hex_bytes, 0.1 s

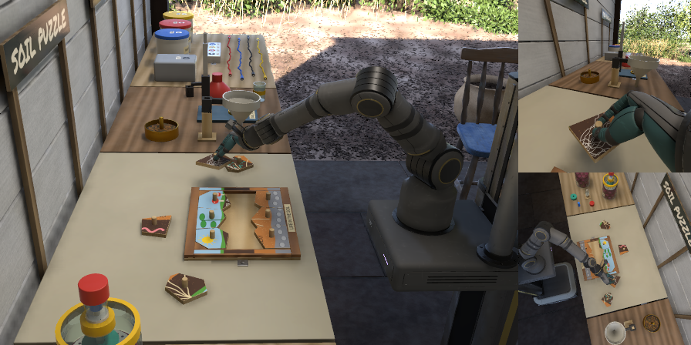R -94 689 1420, -69 73 0, 0 0 100, 2, tips 12 28 105, 13 48 106, 6 38 53. Base. Camera 1630, 1 46 89, 100 -3 0

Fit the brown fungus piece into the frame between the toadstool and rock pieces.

77C77079870880690AFFF800800800800800800800800800800800800
